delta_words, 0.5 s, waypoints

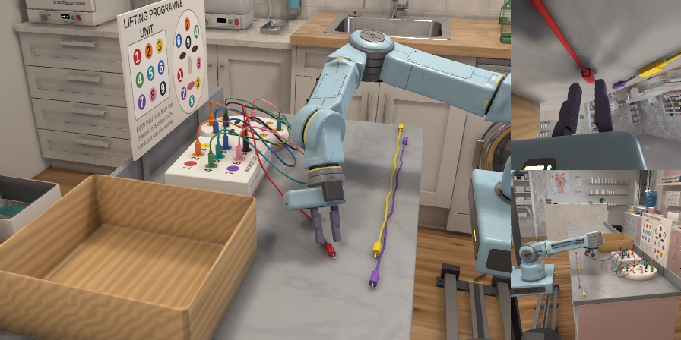R 137 524 804, 12 82 -56, 98 0 21, 20. Base. Camera 554, 0 44 90, 100 0 0

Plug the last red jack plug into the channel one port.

R left 1 down 14 near 1 tipaway 0
